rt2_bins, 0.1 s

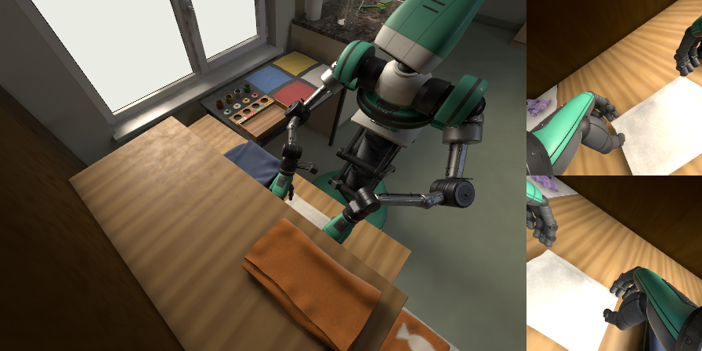R 614 -91 95, -8 16 -98, 99 9 -6, 32, tips 15 23 124, 21 70 125, 4 70 125, -13 70 121, -28 73 109. L 619 101 99, -7 -16 -98, -99 8 6, 31, tips 15 -24 125, 21 -70 126, 4 -70 125, -13 -70 122, -27 -72 109. Base. Camera 989 199 949, -39 -43 -81, -69 73 -6

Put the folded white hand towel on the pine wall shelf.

0 128 128 128 128 128 128 170 128 128 128 128 128 128 128 128 128 128 128 128 128 128 128 128 128 128 128 128 128 171 128 128 128 128 128 128 128 128 128 128 128 128 128 128 128 115 129 128
